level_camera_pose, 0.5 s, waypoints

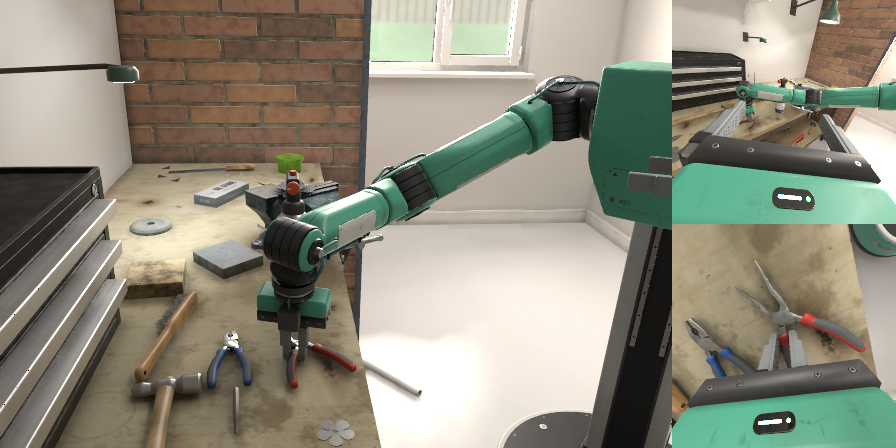R -60 540 804, -1 99 13, 99 3 -16, 15. L 389 183 667, -78 7 62, 62 3 78, 110. Camera 557, 1 36 93, 100 -2 0
R485635451499599513599503484015 L597546417422507562562503578110

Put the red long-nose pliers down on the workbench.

R485635451499599513599503484026 L597546417422507562562504578110
